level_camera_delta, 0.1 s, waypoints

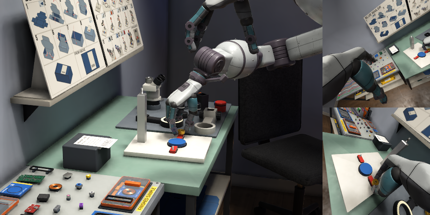R 75 612 1735, 0 100 0, -90 0 -43, 11, tips 20 36 153, 24 80 155, 9 55 88. L 151 236 1269, 0 100 0, 98 0 -22, 119, tips 22 14 152, 30 -130 154, 6 -130 154. Base. Camera 662, 0 30 96, 100 -1 0

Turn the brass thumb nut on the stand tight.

R500500500500500501495t483505500i517496500m500500500 L500500500500500500500 B501500500
